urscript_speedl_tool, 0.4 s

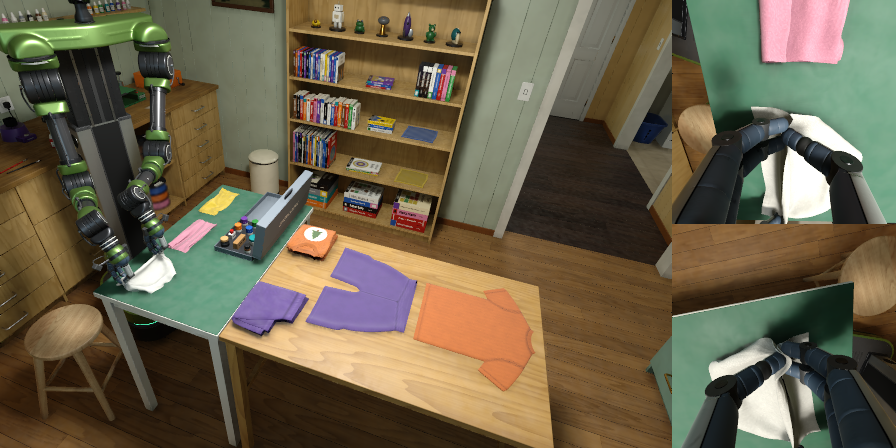R -707 1053 1055, -1 100 1, -91 -1 41, 0, tips 0 -6 142, 12 6 144, -12 4 144. L -641 1047 1216, -1 100 1, 91 1 -42, 0, tips 0 6 141, 12 -4 144, -12 -4 144. Base. Camera 1895, 3 58 81, 100 -6 0

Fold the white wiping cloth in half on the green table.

speedl(in_tool([-0.001, 0.003, -0.025, -0.03, 0.00, 0.00]), a=5) # right
rq_move(254) # right
set_thumb([0.000, 0.000, 0.000]) # right
set_index([0.000, 0.000, 0.000]) # right
set_middle([0.000, 0.000, 0.000]) # right
speedl(in_tool([-0.002, -0.001, -0.023, 0.00, 0.00, 0.00]), a=5) # left
rq_move(255) # left
set_thumb([0.000, 0.000, 0.000]) # left
set_index([0.000, 0.000, 0.000]) # left
set_middle([0.000, 0.000, 0.000]) # left
set_base([0.000, 0.000, 0.000])
